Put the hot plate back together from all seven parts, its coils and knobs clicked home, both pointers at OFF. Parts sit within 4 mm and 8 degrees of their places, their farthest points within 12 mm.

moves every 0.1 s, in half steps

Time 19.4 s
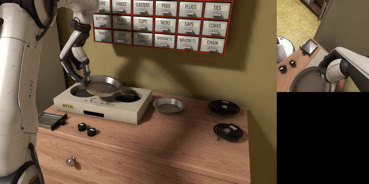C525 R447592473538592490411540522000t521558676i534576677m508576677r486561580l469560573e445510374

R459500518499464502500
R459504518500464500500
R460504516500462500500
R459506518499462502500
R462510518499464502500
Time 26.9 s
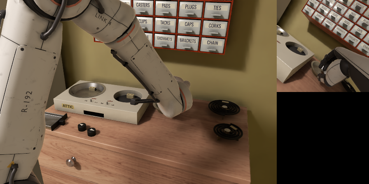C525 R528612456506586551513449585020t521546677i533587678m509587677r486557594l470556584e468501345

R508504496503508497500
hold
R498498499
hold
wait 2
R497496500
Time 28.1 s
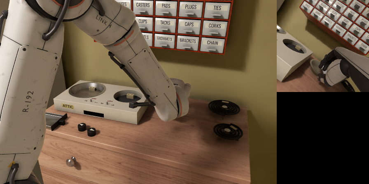C525 R530615456510585552517447583020t521546677i533587678m509587677r486557594l470556584e469501346

R503530503502500501500
R503518505
R500510503
hold
hold
R500500500t500505500i500494499m500496500
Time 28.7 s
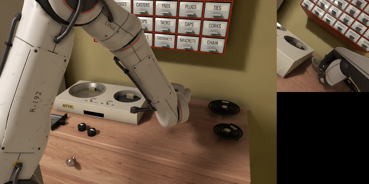C525 R530619457510585552517447583019t521547677i533587678m509587677r486557594l470556584e472503349

R499502502
R500504503i500494500m500496500
R500502503t500504500i500501500m500496500
R500504503t500504500m500496500
R500504503498500499500t500498500m500496500
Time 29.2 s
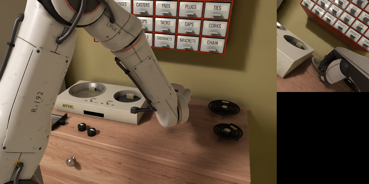C525 R531619458510585552517447583007t521554676i533583678m509582678r486557594l470556584e473504350

Rt501507498i499494499m500496498r500500498l500500499
Rt502517494i498488497m499491495r500500496l501500496
Rt503526490i498485495m499488493r500500496
Rr500500496l501501496
Rm499488494r500500496l501501496
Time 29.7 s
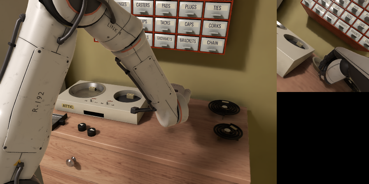C525 R531620458510585552517447583001t522557675i533579677m509580677r486557589l470556580e473504351

Rt502523491m499488495r500500496
Rr500501496l500501497
Rr500501496l500501497
R498496499
R500486497501494498500r499501496l500501497
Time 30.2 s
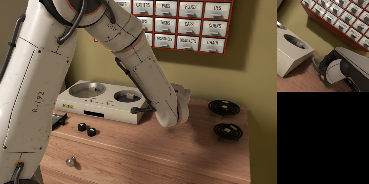C525 R531620458510585552517447583001t522557675i533579677m509580677r486558584l470558575e473504351

R503472497503488500500
R508456496504480501500
R507446498506472500500i498487495r500502499l500501499
R503442500506468500500
R496442502504464501500
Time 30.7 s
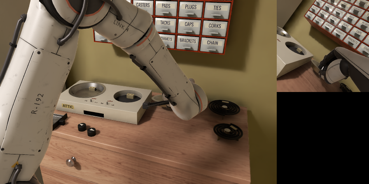C525 R531610458502583556502444583000t522559675i534579677m509580677r486559580l469559573e475504348

R486448504503462503500t502520492m499488494r499502499
R479462506503462503500
R473476511503462503500
R467484514500462503500
R463492516499462502500
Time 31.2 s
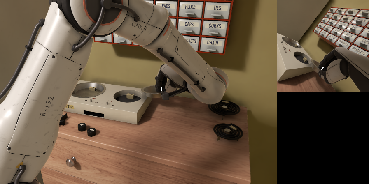C525 R525600460483582555474442578000t522559675i534579677m508580677r485561580l469560572e481508351

R460496516499462502500
R460496516499462502500
R462494518499462502500
R462494518500462500500
R460494519498462499500
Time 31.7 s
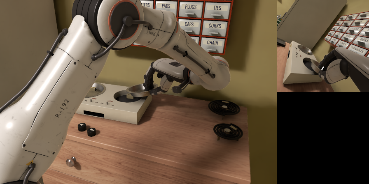C525 R513599465464583543446444563000t522559675i534579677m508580677r485561580l469560572e487516361

R462496518497464500500
R462496518497464500500
R467498517498468499500
R474498515498472499500
R481498510498480499500
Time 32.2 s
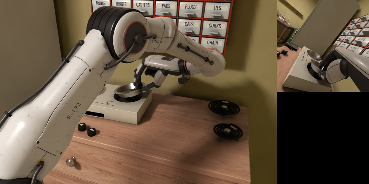C525 R504599469455585528428447545000t522559675i534579677m508580677r485561580l469560572e490526371

R489498507498486499500
hold
R498498499
hold
Rt501519492i497487495m500487493
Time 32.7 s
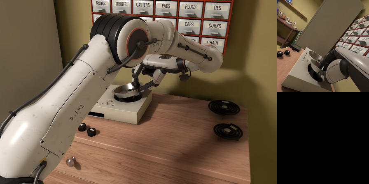C525 R502599470454585524425448541000t522559675i534579677m508580677r485561580l469560572e491528374

R500498497
R501500496502500504500
R503504497502500507500
R503506497504500508500
R501506498504500508500
